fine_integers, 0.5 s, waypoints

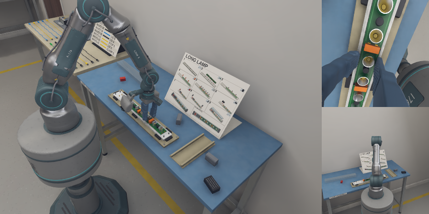R 375 -193 46, -12 1 -99, -99 6 12, 35. Base. Camera -176 -889 853, 53 56 -64, 73 -68 1
37522,-19278,4584,20907,-22309,-1338,3533,0,0,0

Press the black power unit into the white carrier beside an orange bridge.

36737,-24422,7398,20896,-22409,-1323,4433,49,2,0
